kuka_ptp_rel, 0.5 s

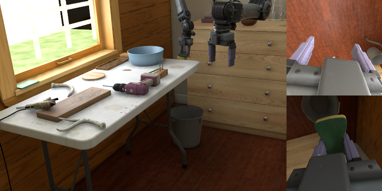R joints 20 84 -110 110 -1 -38 69, 47 -499 735, 0 -22 -98, 41 -89 20, 43. L joints 45 10 12 56 -9 -102 -7, 644 400 962, 0 0 -100, 0 -100 0, 94. Torso joints 658. Base. Camera 1727 1377 1362, -53 -77 -35, -81 59 -7

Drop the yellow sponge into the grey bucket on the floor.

R: PTP_REL {A1 -2.73, A2 -21.21, A3 -3.64, A4 -25.91, A5 1.72, A6 2.96, A7 8.12}
R: GRIP(41.4)
L: PTP_REL {A1 0.01, A2 -0.01, A3 0.01, A4 0.07, A5 0.00, A6 -0.08, A7 0.00}
